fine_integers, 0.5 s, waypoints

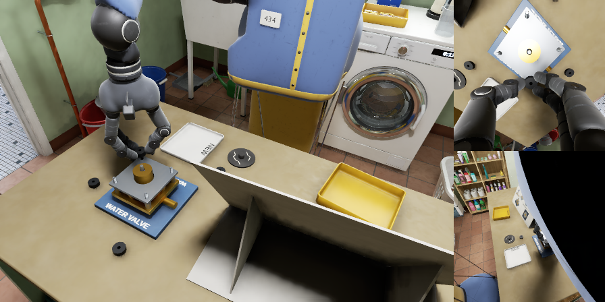R 674 -192 103, 0 0 -100, 51 -86 0, 14, tips 0 -19 176, 15 18 178, -15 17 178. Camera 1090 161 552, -71 -25 -66, -36 93 3
67427,-19221,10337,-30300,-8293,-66,1392,0,-1881,17554,1517,1799,17810,-1517,1722,17775

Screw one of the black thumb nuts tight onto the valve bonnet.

67465,-19282,9565,-30359,-8160,47,8,0,-940,17205,1517,840,17496,-1517,995,17542
